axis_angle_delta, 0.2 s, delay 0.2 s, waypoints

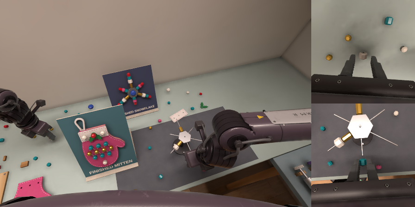R 305 -135 917, 24 8 -97, 33 -95 0, 15. L 403 508 842, 0 0 -100, -28 -96 0, 36. Base. Head 2 54. Camera 128 4 1505, 58 2 -81, 3 -100 0

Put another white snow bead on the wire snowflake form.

right position: 0.3 0.1 0.1; rotation: 1.00 0.05 0.03 0.1; gripper: 0.0
left position: 0.1 -0.1 -0.9
base: 0.0 0.0 0.0
head: -0.5 -0.1
